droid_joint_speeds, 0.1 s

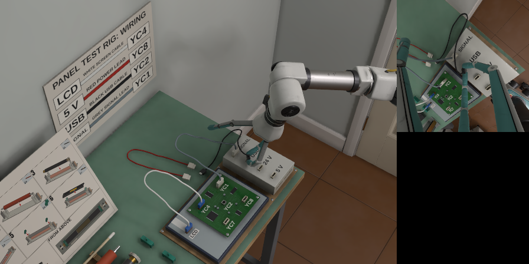R joints 59 50 -53 95 -119 88 36, 613 -240 77, 30 2 -95, -95 1 -30, 92, tips 0 -132 182, 6 1 198, -12 14 200. Torso joints 388. Base. Camera 272 731 1437, 29 -56 -78, -89 -46 0

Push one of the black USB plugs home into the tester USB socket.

[0.00, 0.00, 0.00, 0.00, 0.00, 0.00, 0.00, 0.56, 0.000, 0.000, 0.000, 0.062, 0.027, 0.027, -0.020, -0.053, 0.009, 0.000, 0.000, 0.000, 0.00]
